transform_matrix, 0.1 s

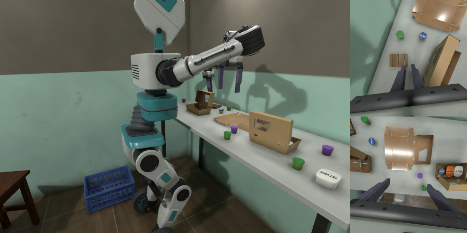R 398 -188 234, 0 0 -100, 0 -100 0, 128. L 568 215 134, 8 -15 -99, -85 -53 1, 20. Base. Camera -257 -946 390, 38 87 -31, 91 -41 -1
right matrix: 1.000 -0.001 0.001 0.398 -0.001 -1.000 0.001 -0.188 0.001 -0.001 -1.000 0.234; gripper: 0.128
left matrix: 0.527 -0.846 0.082 0.568 -0.832 -0.534 -0.151 0.215 0.171 0.012 -0.985 0.134; gripper: 0.020
base: 0.000 0.000 0.000

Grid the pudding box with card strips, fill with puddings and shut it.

right matrix: 1.000 -0.001 0.000 0.398 -0.001 -1.000 0.001 -0.188 0.000 -0.001 -1.000 0.233
left matrix: 0.429 -0.900 0.073 0.581 -0.887 -0.435 -0.155 0.226 0.171 0.002 -0.985 0.096
